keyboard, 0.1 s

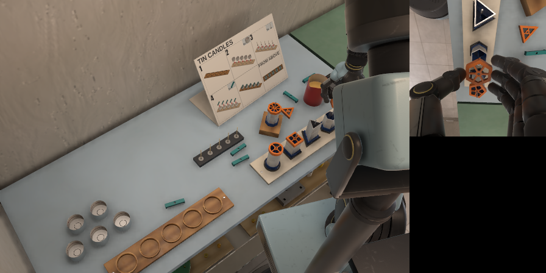R 507 1172 1003, 0 100 0, -59 0 80, 46, tips 0 -34 176, 30 32 178, 0 36 178, -30 33 178. Base. Camera 1349, 0 81 58, 100 0 0

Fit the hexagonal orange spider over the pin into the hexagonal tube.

> a1 f4 x14
